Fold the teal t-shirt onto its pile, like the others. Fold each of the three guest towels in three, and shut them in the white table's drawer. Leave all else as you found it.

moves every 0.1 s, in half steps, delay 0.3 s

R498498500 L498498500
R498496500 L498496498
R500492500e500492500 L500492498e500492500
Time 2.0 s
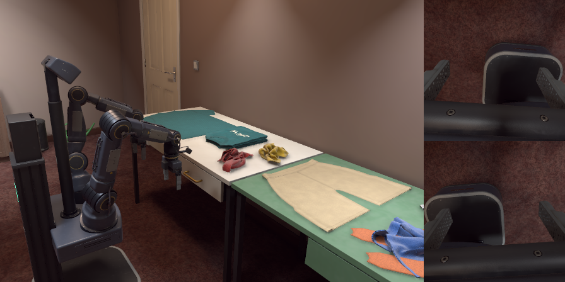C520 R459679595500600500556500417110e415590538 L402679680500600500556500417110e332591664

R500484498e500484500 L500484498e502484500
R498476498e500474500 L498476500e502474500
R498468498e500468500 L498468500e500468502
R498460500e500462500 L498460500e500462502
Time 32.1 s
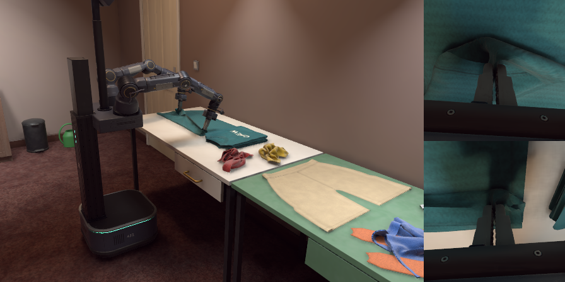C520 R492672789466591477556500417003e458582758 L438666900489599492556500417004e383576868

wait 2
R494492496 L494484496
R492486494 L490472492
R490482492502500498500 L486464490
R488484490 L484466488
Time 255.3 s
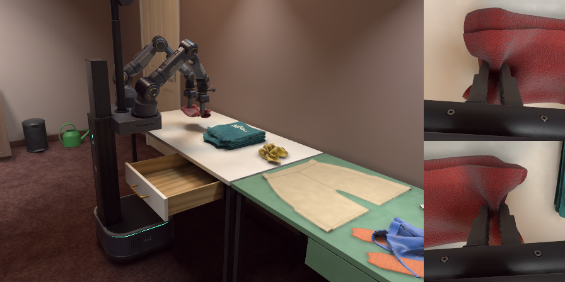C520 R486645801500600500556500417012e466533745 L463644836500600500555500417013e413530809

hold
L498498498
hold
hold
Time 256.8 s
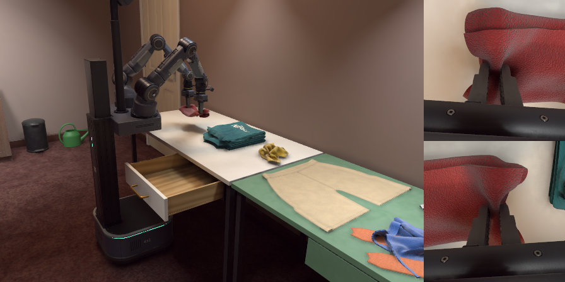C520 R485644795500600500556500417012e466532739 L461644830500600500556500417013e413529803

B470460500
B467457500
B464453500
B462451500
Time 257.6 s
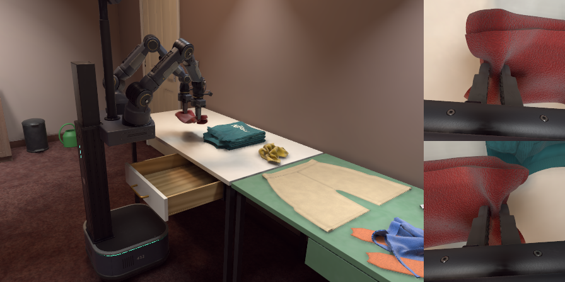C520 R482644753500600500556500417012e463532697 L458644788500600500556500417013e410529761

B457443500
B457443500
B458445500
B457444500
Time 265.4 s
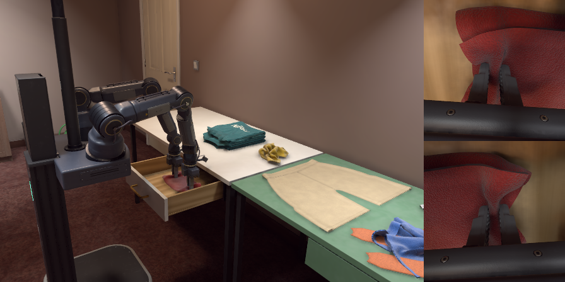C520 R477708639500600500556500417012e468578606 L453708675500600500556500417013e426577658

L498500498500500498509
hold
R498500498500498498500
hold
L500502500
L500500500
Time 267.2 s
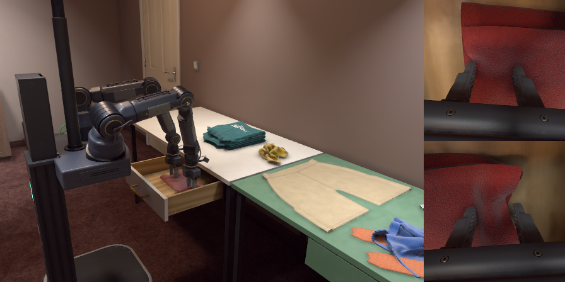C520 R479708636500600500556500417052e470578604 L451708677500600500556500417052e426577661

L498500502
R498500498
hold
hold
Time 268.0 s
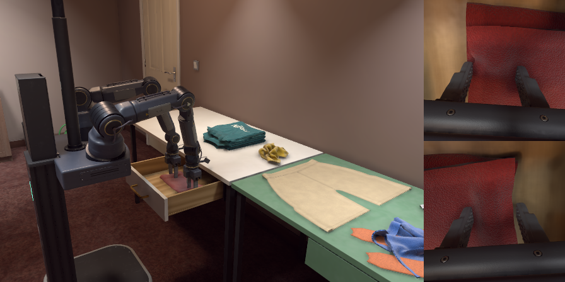C520 R480708635500600500556500417054e470578603 L450708679500600500556500417054e425577662

R498452498500500500497 L498450500500500500497
R500436500 L498436498
R498432502 L498432498
R498428502 L498428500
R498422500 L498422498502500500497
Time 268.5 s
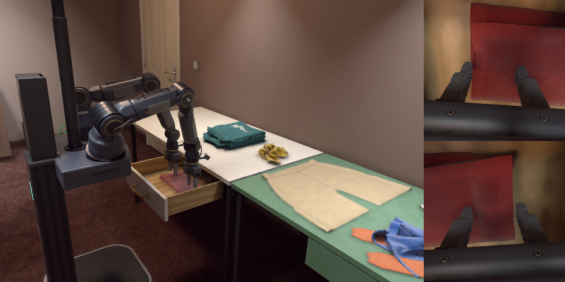C520 R480701634500600500556500417053e470573602 L450701679500600500556500417054e424572662

R500418500502500498500 L500418498502500498500
R500416500502500496497 L500416500
R504412504502500496500 L504412504502498496500
R508410508502500496500 L508412506504498496497
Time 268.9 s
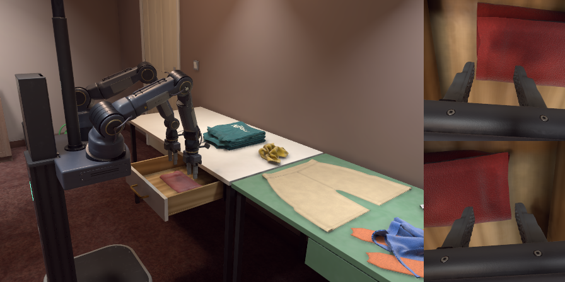C520 R480685635500600500556500417051e468560598 L450685679501600501556500417049e421558659

R510412510504500496500 L514412508504500496500
R514414512504500496497 L518414510502502496500
R518420516502500496500e489464468 L518420512504500496500
R520428518504500494500 L520428514504500496497
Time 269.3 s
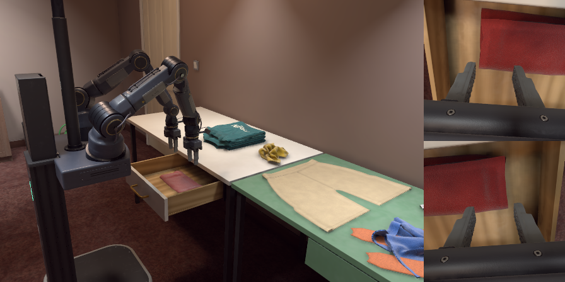C520 R482664636504600503556500417048e462542590 L452664680504600503557500418046e412540655

R526436522504500494500 L530434517504500494500
R533438529506500492497 L536438523506500492500
R537446533506500492500 L540446525506500492500
R539452533504500494500 L544452527504500494497
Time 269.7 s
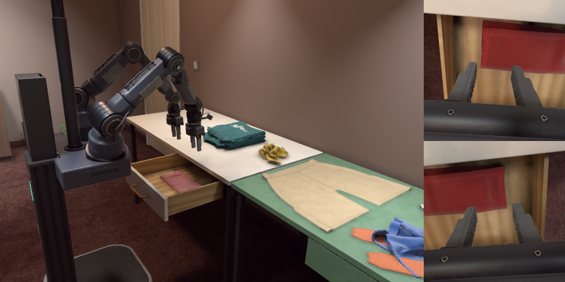C520 R487647640508600505556500417045e460535584 L458647683508600506556500417043e406532652

R541456533504500494500 L545458529504500494500e508508500
R537464531504500494500 L540466527504500494500
R522478518 L524478516
hold
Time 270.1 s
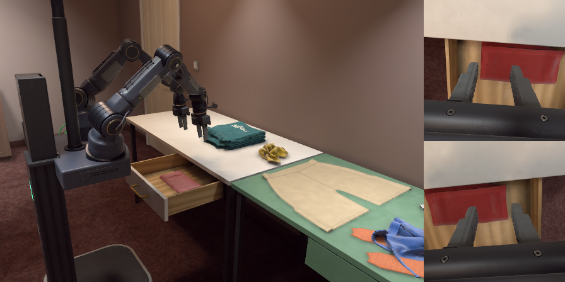C520 R496637648513599509556500417042e459534584 L467637689513599509556500417040e406531652

hold
hold
R498500500
hold
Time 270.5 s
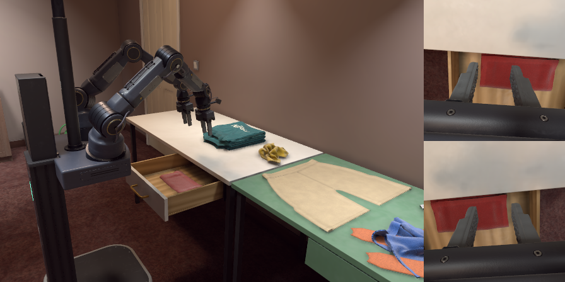C520 R499634650514598510556500417042e459535585 L471634692514598510556500417040e406532652

R498498500
L498500498
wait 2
L498498498
hold
B502499500
B509495500
B518488500
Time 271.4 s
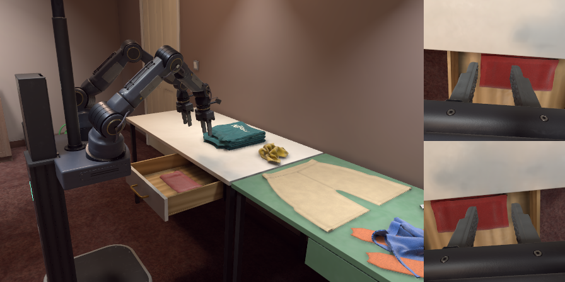C520 R499634650515598510556500417042e459535585 L471634691514598510556500417040e406532652

B528482500
B536478500
B543473499
B548469499
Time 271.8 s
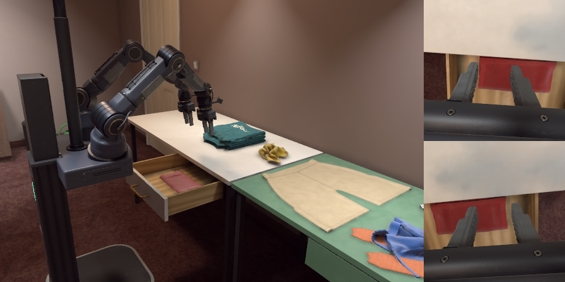C520 R505634651515598510556500417042e468535586 L477634692515598510556500417040e415532653

B552467500
B555466500
B555466500
B554466500
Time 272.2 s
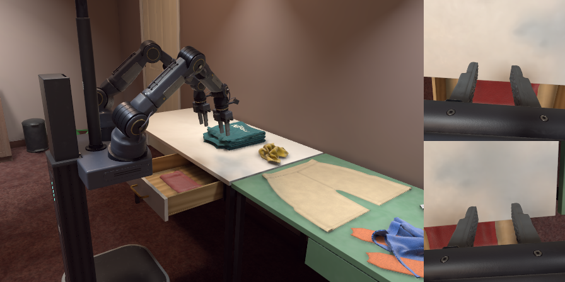C520 R528634651515598510556500417042e492535586 L500634692515598510556500417040e439532653

B552467500
B548470499
B541475499
B534479500
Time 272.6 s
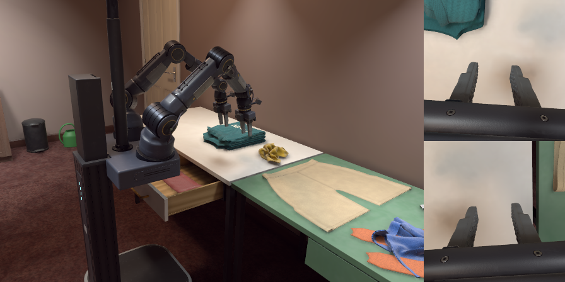C520 R553634652514598510556500417042e513535587 L525634693514598510556500417040e460532654

B525484500
B517489500
hold
hold
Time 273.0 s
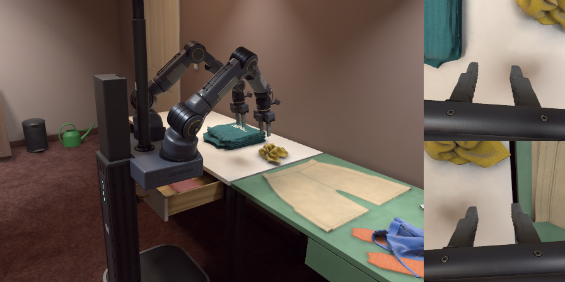C520 R577634653514599510556500417042e538534588 L549634694514598510556500417040e485532655

hold
hold
hold
hold
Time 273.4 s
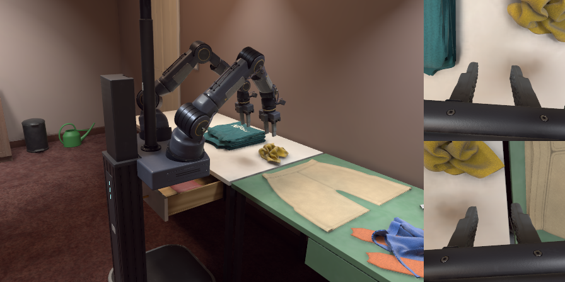C520 R580634653515598510556500417042e540534588 L552634694515598510556500417040e487532655

hold
hold
R504504494506500506500
R512512488512500514500
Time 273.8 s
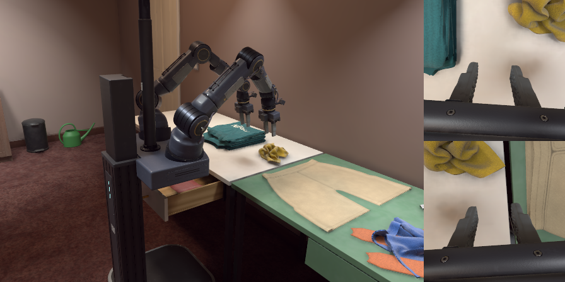C520 R580634653514598510556500417042e540535588 L552634694514598510556500417040e487532655

R518520484516502520500
R516522484518502522500
R516526486520500522500
R518528488522500522500
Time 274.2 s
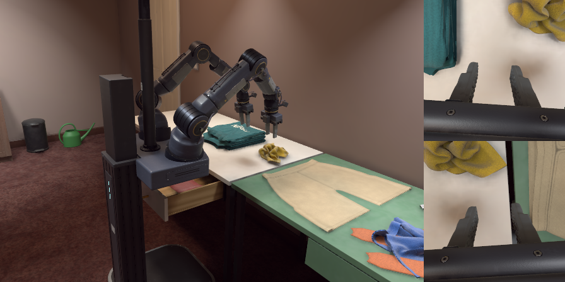C520 R583637651506598517555511417042e545538582 L552634694514598510556500417040e487532655

R518532490522502524500
R518532492522502526500
R516536496524502526500
R516538500524502524500
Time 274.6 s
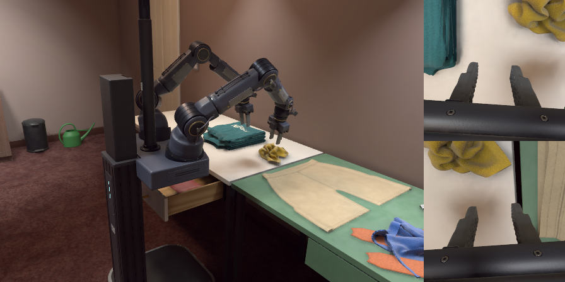C520 R586642648492595531551531420042e553545575 L552634694514598510556500417040e487532655

R514540504524502522500
R512540508526502522500
R512542510528504517500
R514542510528504515500
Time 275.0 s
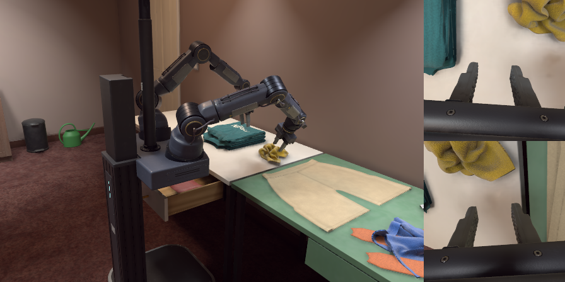C520 R591652648474583549541556428042e564564565 L552634694514598510556500417040e487532655

R514546510526504514500
R514544512524504512500
R512542512522504512500
R508536512520504510500
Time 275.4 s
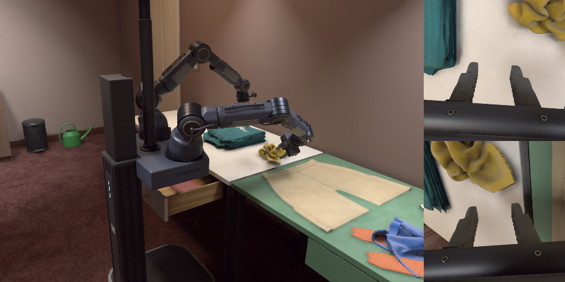C520 R594660650466569564532573439042e567579561 L552634694514598510556500417040e487532655

R504522506512504506500
hold
hold
hold
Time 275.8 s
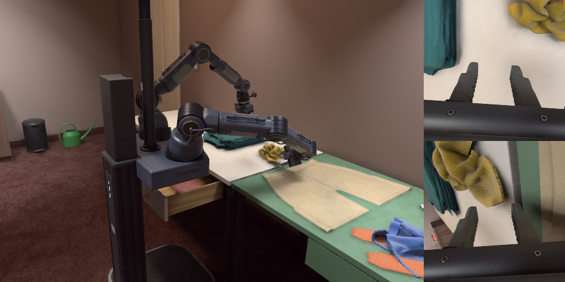C520 R597669652463555575524584451042e567598562 L552634694514598510556500417040e487532655

hold
hold
R496496502
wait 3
R496502506
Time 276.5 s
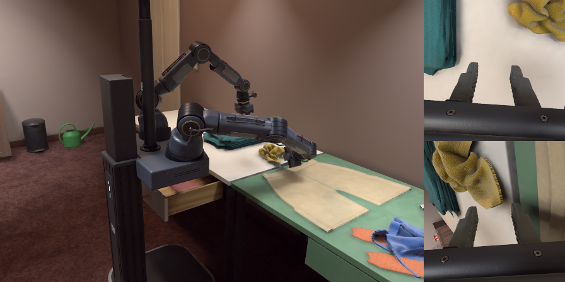C520 R597669652463554575524584451042e567599562 L552634694514598510556500417040e487532655

R492506512
R490508514500498500500
R490506514
R488506516
R488504518
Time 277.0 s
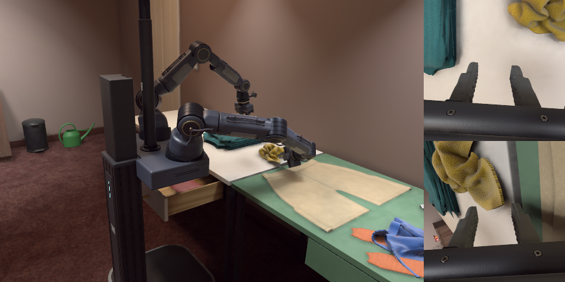C520 R596670654463554575524584451042e567600563 L552634694514598510556500417040e487532655

R488502518
R488500518
R488500518
R488500518
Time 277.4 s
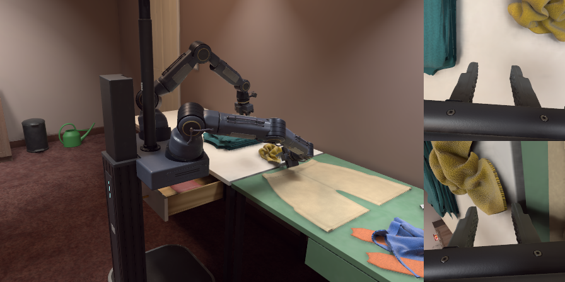C520 R594672658462554575524584451042e566601567 L552634694514598510556500417040e487532655

R488500516
R490498514
R494498508
hold
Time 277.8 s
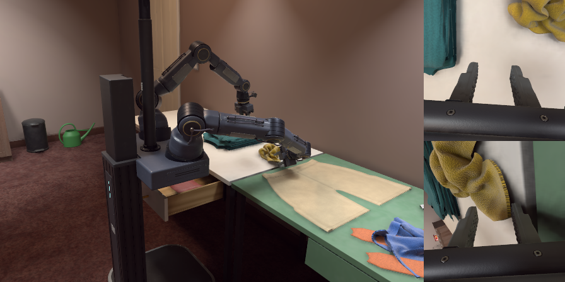C520 R593672661462554575524584451042e566602569 L552634694514598510556500417040e487532655

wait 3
R498500498500500500488
R498502496500500500478
R498502496
R500504496500500498469
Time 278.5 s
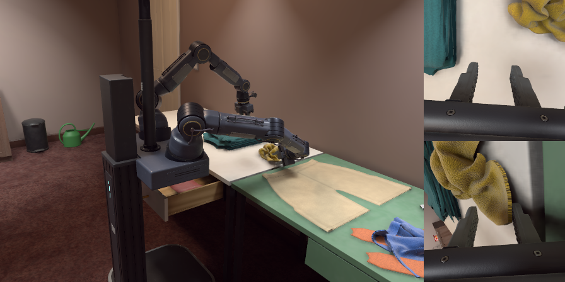C520 R592673663463554575524584451042e566602570 L552634694514598510556500417040e487532655

R500506494
R500502496498502500471
R498502496
R498500498500500500500
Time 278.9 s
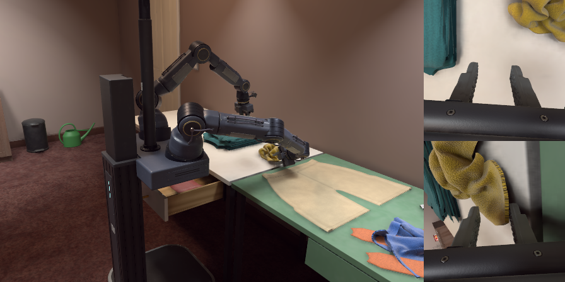C520 R592674663463554575525584452022e566603570 L552634694514598510556500417040e487532655

R498500498
hold
hold
R496476502 L496498500502502498500
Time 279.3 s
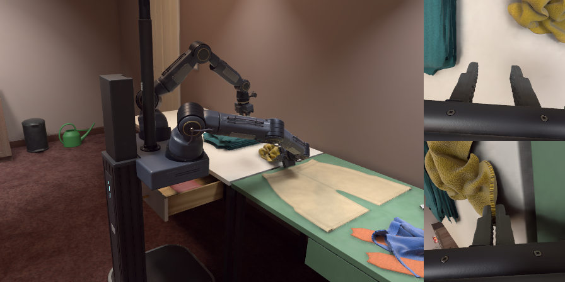C520 R592674662463555575524584451003e566603569 L552634694514598510556500417040e487532655

R494452502 L496498502502504496500
R494438502 L494496500504504494500
R496438504 L494496500504504492503
R494434504 L494494500504508492500
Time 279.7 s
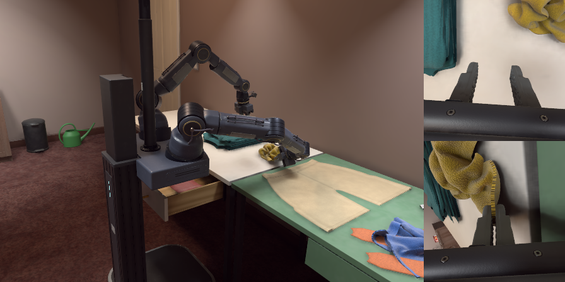C520 R592671662463555575524584451003e566601569 L552634694515598510555500417040e487532655

R494430504 L492496500506510490504
R492424504e502456488 L492494496506512484500
R490422504498500500500 L490492494508514480500
R490422504498500498500 L486492494508516480500
